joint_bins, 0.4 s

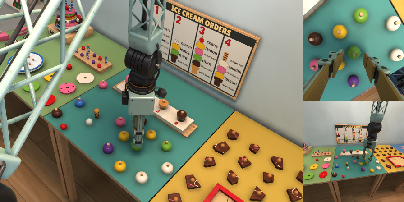R joints -14 51 128 6 1 53, 601 145 74, 0 0 -100, -71 -71 0, 59. Torso joints 224. Camera 62 -288 883, 60 43 -67, 64 -76 9

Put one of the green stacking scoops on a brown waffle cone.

128 142 125 109 117 146 85 128
